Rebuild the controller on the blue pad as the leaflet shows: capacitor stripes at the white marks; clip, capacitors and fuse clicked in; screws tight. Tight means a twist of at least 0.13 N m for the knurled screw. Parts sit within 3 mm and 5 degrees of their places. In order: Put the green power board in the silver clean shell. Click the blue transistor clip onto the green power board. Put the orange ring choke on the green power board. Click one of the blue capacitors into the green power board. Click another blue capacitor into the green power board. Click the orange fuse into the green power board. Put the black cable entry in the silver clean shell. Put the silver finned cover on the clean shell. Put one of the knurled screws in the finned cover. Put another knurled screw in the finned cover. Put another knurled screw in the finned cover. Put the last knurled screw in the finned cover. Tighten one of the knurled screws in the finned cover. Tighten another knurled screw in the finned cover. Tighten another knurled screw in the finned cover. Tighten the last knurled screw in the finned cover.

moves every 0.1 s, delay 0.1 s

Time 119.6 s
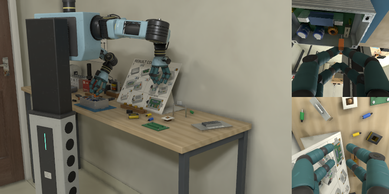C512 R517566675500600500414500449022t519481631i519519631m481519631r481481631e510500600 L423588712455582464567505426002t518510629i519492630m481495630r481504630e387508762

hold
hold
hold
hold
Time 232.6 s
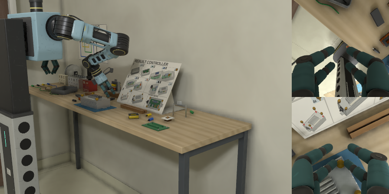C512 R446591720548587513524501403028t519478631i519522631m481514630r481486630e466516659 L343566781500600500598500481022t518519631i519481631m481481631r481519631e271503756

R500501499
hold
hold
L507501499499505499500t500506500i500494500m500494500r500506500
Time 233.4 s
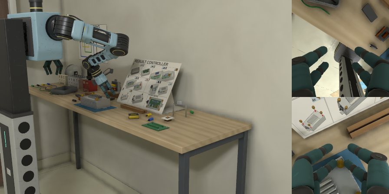C512 R446591720548587513524501403028t519478631i519522631m481514630r481486630e466517659 L348567781502600498595497470052t518535631i519467632m481467632r481533631e274501760

L559512471495547486500r500522499
L561513464496550484500t500508500
L561514460497551482500
L561514459498551480500t500501500
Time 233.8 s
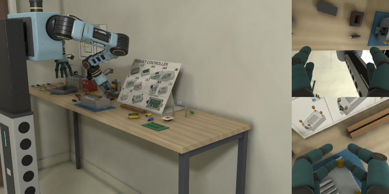C512 R446591720548587513524501403028t519478631i519522631m481514630r481486630e466517659 L366571773511599488567484427112t518565631i519436631m481435631r481564631e287496772

L561515459499550479500i500499500
L561514458500549477500
L561515458502549476500
L560515457504548474500e556511512
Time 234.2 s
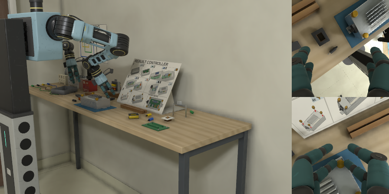C512 R446591720548587513524501403028t519478631i519522631m481514630r481486630e466517659 L389577758523594475504473404112t518566631i519434631m481434631r481565631e304495781

L558515457505546472500e553513508
L551516456505543472500
L541516457506539474500
L527514462505530479500
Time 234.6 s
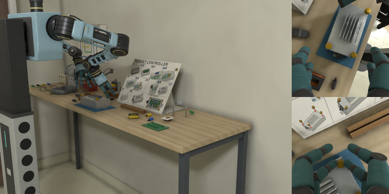C512 R446591720548587513524501403028t519478631i519522631m481514630r481486630e466517659 L406581746533588465454483413112t518566631i519434631m481434631r481566631e322499784

L515511470504521484500
L506506481502512490500
L502503491
hold
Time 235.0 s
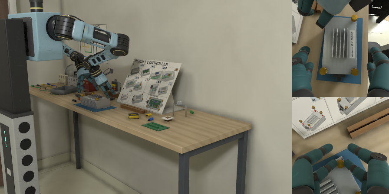C512 R446591720548587513524501403028t519478631i519522631m481514630r481486630e466517659 L414586735539583459429498430112t518566631i519434631m481434631r481566631e330504784

hold
hold
L500502499
L500504499
L500509500501501500500
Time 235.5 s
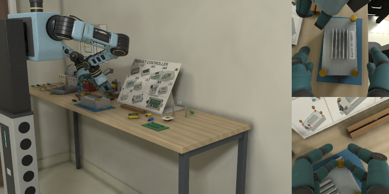C512 R446591720548587513524501403028t519478631i519522631m481514630r481486630e466517659 L414586734539582458428500431112t518566631i519434631m481434631r481566631e330505784

L499512501
L499514500
L499514500
L499513500
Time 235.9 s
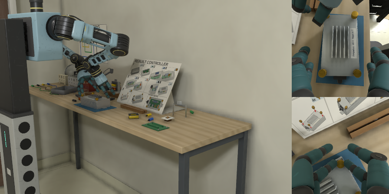C512 R446591720548587513524501403028t519478631i519522631m481514630r481486630e466517659 L414590735539582458427500432112t518566631i519434631m481434631r481566631e331507783

L500510500
L500507499
L500505499
hold
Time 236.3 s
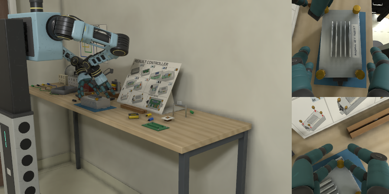C512 R446591720548587513524501403028t519478631i519522631m481514630r481486630e466517659 L414593735539582458427500432112t518566631i519434631m481434631r481566631e332509783

hold
hold
hold
Rm500510499r500490499
Rm500508498r500492498
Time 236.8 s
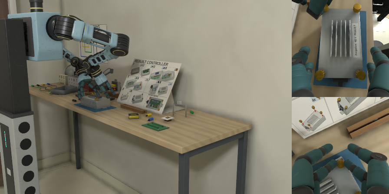C512 R446591720548587513524501403028t519478631i519522631m481514630r481486630e466517659 L414594735539582459427500432112t518566631i519434631m481434631r481566631e332509783

Rm500507498r500493498
Rm500507500r500493500
Rm500503502r500497502
Rm500501503r500499503
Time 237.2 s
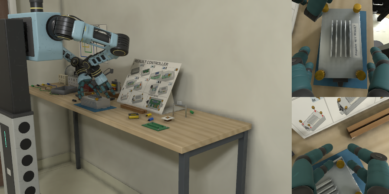C512 R446591720548587513524501403028t519478631i519522631m481523628r481477628e466517659 L414594735539582459427500432112t518566631i519434631m481434631r481566631e332509783

hold
hold
Rm500499501
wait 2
L499496498t500488500i500512500m500512500r500488500
L499492498
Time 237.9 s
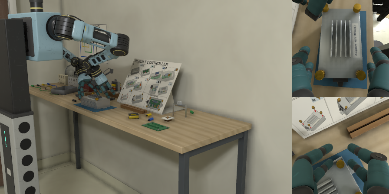C512 R446591720548587513524501403028t519478631i519522631m481523631r481477631e466517659 L414594735539582459427500432112t518566631i519434631m481434631r481566631e332509783

L499485499t500490500i500512500m500511500r500489500
L500481499t500490499i500511499m500511499r500490499
L500481499t500490500i500511500m500511500r500489500
L500485499t500490500i500512500m500511500r500489500
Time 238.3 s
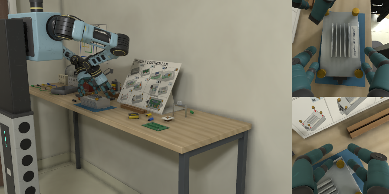C512 R446591720548587513524501403028t519478631i519522631m481523631r481477631e466517659 L414591735539582459427500432092t518554632i519446631m481446631r481554631e331507783

L500490499t500489500i500512500m500512500r500488500
Lt500489500i500512500m500512500r500489500
Lt500489500i500512500m500512500r500489500
Lt500488500i500512500m500512500r500488500
